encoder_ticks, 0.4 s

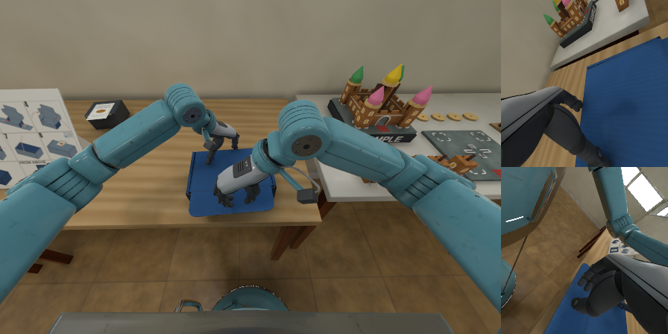R joints 71 22 -64 123 74 -78 -4, 352 28 939, 4 0 -100, -7 100 0, 24, tips 15 27 124, 21 66 125, 4 66 125. L joints 70 27 -59 97 53 -81 12, 548 90 887, -5 17 -98, -72 68 15, 96, tips 15 12 123, 20 -100 126, 4 -103 125. Torso joints 253. Base. Head 0 52. Camera 165 0 1301, 62 0 -78, 0 -100 0
2859,2304,1319,3442,2892,1162,1999,24,15,27,124,21,66,125,4,66,125,2846,2355,1373,3152,2654,1123,2187,96,15,12,123,20,-100,126,4,-103,125,253,0,0,2048,2049,2635

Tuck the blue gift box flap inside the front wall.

2814,2319,1283,3442,2841,1199,1979,24,15,27,124,21,66,125,4,66,125,2837,2363,1373,3162,2654,1137,2175,83,15,8,124,21,-101,126,4,-103,125,253,0,0,2048,2049,2635
